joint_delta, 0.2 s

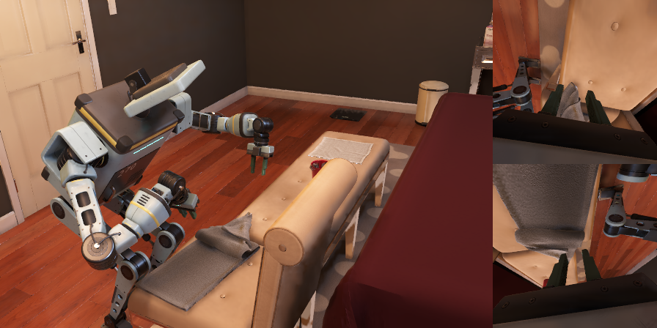R joints 84 33 -56 129 73 -88 163, 383 -37 669, -9 49 -87, -99 -15 2, 28. L joints 34 64 10 111 82 -98 108, 420 444 639, 0 -28 -96, 100 0 0, 43. Torso joints 193. Camera 1292 -1218 1546, -44 79 -42, 88 47 -4

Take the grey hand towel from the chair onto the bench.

R463577508528500501478500 L518472438531454528538500
